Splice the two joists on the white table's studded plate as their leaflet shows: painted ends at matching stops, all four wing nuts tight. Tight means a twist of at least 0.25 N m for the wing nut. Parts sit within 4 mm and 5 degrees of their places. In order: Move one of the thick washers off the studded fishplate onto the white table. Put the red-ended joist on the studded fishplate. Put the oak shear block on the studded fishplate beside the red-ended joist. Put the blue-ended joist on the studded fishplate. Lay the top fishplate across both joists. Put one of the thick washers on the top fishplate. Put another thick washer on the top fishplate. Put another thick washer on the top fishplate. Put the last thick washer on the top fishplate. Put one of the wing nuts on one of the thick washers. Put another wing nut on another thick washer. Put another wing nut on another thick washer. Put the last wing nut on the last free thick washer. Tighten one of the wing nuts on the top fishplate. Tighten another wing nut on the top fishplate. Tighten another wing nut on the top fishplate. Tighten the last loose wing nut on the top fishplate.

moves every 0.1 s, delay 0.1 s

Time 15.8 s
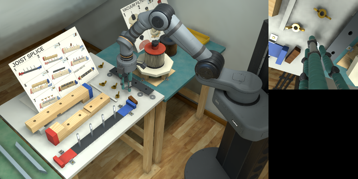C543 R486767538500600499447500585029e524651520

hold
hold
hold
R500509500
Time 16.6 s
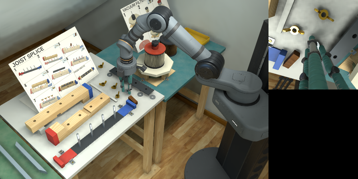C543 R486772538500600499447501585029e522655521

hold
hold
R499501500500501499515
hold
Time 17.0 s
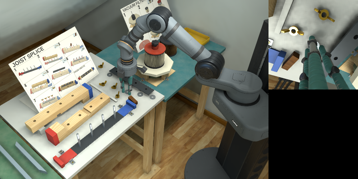C543 R486773538500600499447501585029e522655521

hold
hold
hold
hold
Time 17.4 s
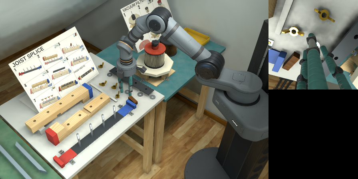C543 R486773538501600499448501585044e521655521

R500495501
R500485501
R501483500
R501491499
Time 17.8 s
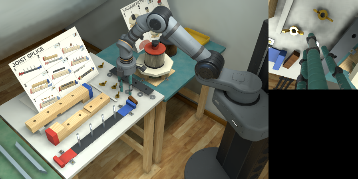C543 R486769538500600499448501585044e523652520

hold
R499500500
hold
R497496497500499501540
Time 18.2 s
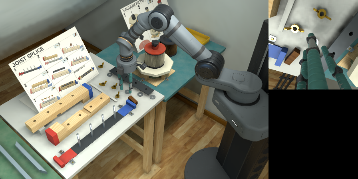C543 R486768538501600499448501585044e524652520

R491490493500498501540
R482487485500497502540
R472490477501495503540
R465494472501494504540
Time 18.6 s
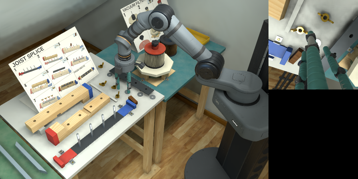C543 R480763534498600499445499583063e522651515

R462496469501493504540
R461496468501493504536
R461497468501493504500
R460498469502493505500
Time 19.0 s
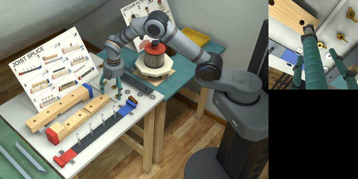C543 R464761520493600501437495577099e516655505

R461498469502493505500
R461497468501493505500
R460498468502493505500
R462499470502494504500
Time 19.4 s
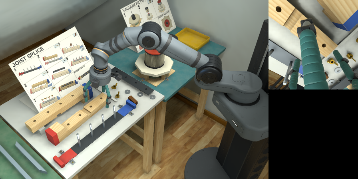C543 R447761506487599502429489570112e509663496

R465499472502494504500
R471500477501495504500
R479503483501496504500
R487504492
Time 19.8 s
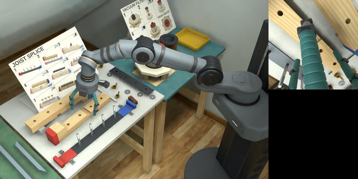C543 R433761494482598503424484564112e504674488

R493502497
hold
hold
R500500500
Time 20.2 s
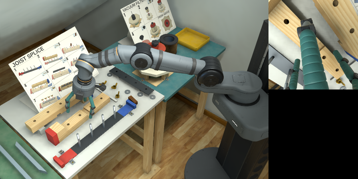C543 R431762493480598503424483563112e503676488

R499507500
R497518502499500499500
R495523503
R496520502
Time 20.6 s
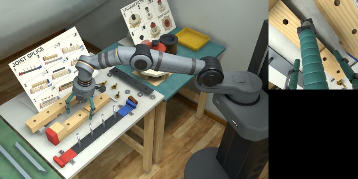C543 R430767494481598502424484563112e502684488

R498512500
R499504500
hold
hold
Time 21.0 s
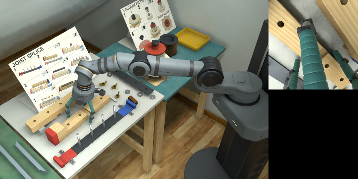C543 R429771494481598502424484563112e501687488

hold
R500500500500500500460
R500500500500500500460
R500500500500499500460
R500500500500500500460
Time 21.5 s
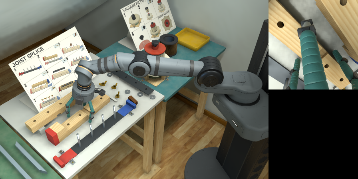C543 R429771494481598502424484563104e501687488

R500500500500500500466
hold
hold
hold
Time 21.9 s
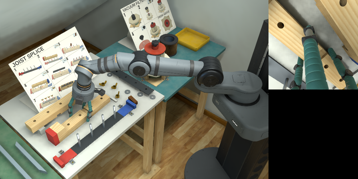C543 R429771494481598502424484562083e501687489

R500501500
hold
R500496500
R501486500
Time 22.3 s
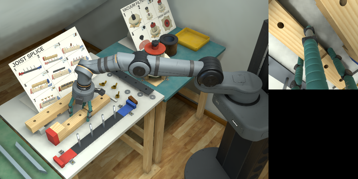C543 R429770494481598502424484563081e501687489

R503477497500500500500
R504473491499501499500
R508471484497501498500
R510472478495501497500
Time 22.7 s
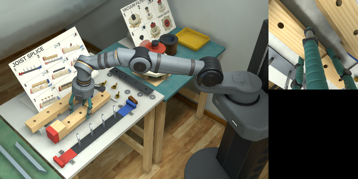C543 R431761491483599501424486563077e502679487

R511472475494502497500
R512472474495502496500
R511474475495502496500
R510477478495501497500
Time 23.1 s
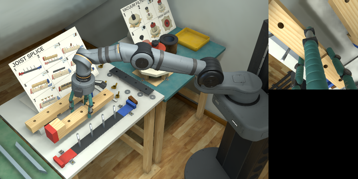C543 R436750480489599495425495566077e504673483

R507483485496501498500
R504492493
R501498498
hold
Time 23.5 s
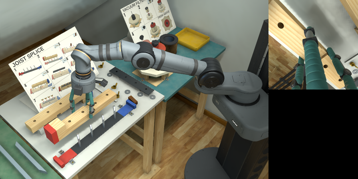C543 R439744475491599491426499567077e504671482

hold
R509498490
R519499480
R521501479500500499500
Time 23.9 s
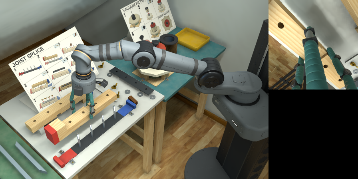C543 R441745472491599491426499567077e508663480

R515504486
R507508494
R502507499
R500502500
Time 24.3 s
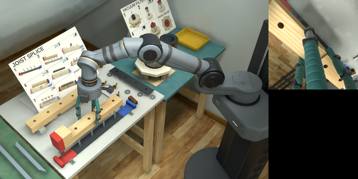C543 R446748467492599492426500567077e509660478

R500499500
hold
hold
R500510500
R500522500
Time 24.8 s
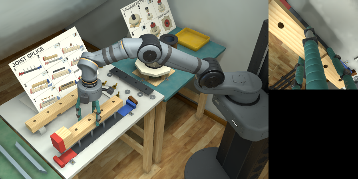C543 R446748467492599491426500567077e509661478

R500527500
R500526500
R501526500
R500525500
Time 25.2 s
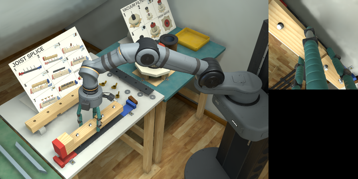C543 R446761467493599491426500567077e506666478

R499520500
R500515500
R501507500
R500501500
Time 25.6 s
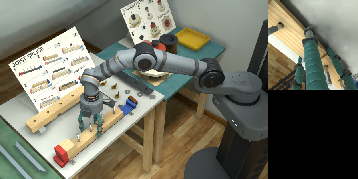C543 R446769467492599492426500567077e505670477

hold
hold
R500502500500500500524
hold
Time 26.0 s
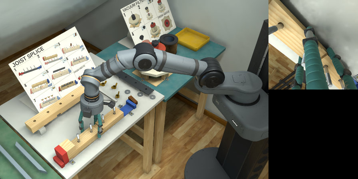C543 R447769467493599491426500567078e505670478

hold
hold
hold
hold
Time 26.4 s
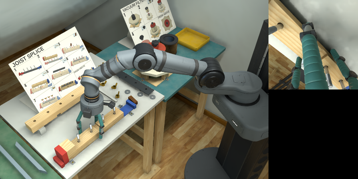C543 R447770467493599491426500567101e505670478

R500493500
R501481501
R503472503500502500500
R507470507500506499500
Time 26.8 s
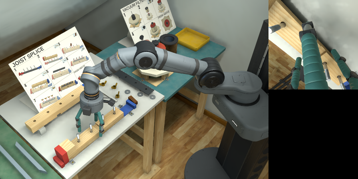C543 R447763468492599491427500568101e507665478

R513471515500514498500
R522471525499525497500
R528473532498532497500
R530479535498535496500
